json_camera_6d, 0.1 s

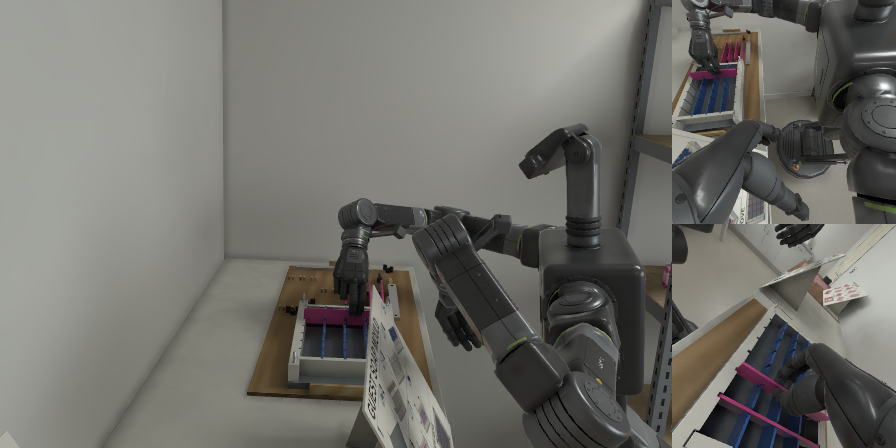R 44 193 1533, -8 98 21, -5 20 -98, 0, tips 15 39 124, 24 53 125, 6 54 125, -10 43 56, -22 42 51. L 255 191 1109, 52 85 4, 14 -4 -99, 96, tips 15 12 123, 21 -106 124, 4 -106 125, -13 -107 122, -28 -104 102. Base. Camera 659, 4 -97 -25
{"right": {"position": [0.044, 0.193, 1.533], "rotation": [0.995, 0.090, -0.029, -0.046, 0.202, -0.978], "gripper": 0.000, "thumb": [0.015, 0.039, 0.124], "index": [0.024, 0.053, 0.125], "middle": [0.006, 0.054, 0.125], "ring": [-0.010, 0.043, 0.056], "little": [-0.022, 0.042, 0.051]}, "left": {"position": [0.255, 0.191, 1.109], "rotation": [0.841, -0.523, 0.138, 0.137, -0.041, -0.990], "gripper": 0.096, "thumb": [0.015, 0.012, 0.123], "index": [0.021, -0.106, 0.124], "middle": [0.004, -0.106, 0.125], "ring": [-0.013, -0.107, 0.122], "little": [-0.028, -0.104, 0.102]}, "base": [0.000, 0.000, 0.000]}

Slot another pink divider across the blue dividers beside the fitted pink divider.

{"right": {"position": [0.043, 0.206, 1.537], "rotation": [0.995, 0.091, -0.028, -0.046, 0.202, -0.978], "gripper": 0.000, "thumb": [0.016, 0.049, 0.120], "index": [0.022, 0.047, 0.123], "middle": [0.006, 0.049, 0.123], "ring": [-0.010, 0.044, 0.055], "little": [-0.021, 0.042, 0.051]}, "left": {"position": [0.255, 0.191, 1.109], "rotation": [0.841, -0.523, 0.138, 0.137, -0.041, -0.990], "gripper": 0.096, "thumb": [0.015, 0.012, 0.123], "index": [0.021, -0.106, 0.124], "middle": [0.004, -0.106, 0.125], "ring": [-0.013, -0.107, 0.122], "little": [-0.028, -0.104, 0.102]}, "base": [0.000, 0.000, 0.000]}
